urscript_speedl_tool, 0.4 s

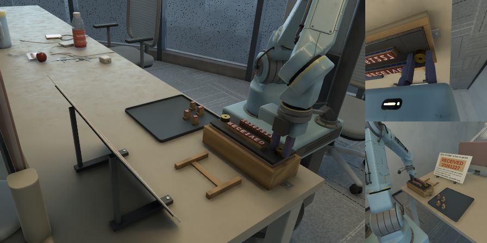R 250 379 556, 0 100 0, 55 0 -84, 22. Camera 1211, 2 49 87, 100 -5 0

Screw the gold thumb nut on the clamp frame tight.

speedl(in_tool([-0.022, -0.009, 0.000, 0.00, 0.00, 2.07]), a=5)
rq_move(206)
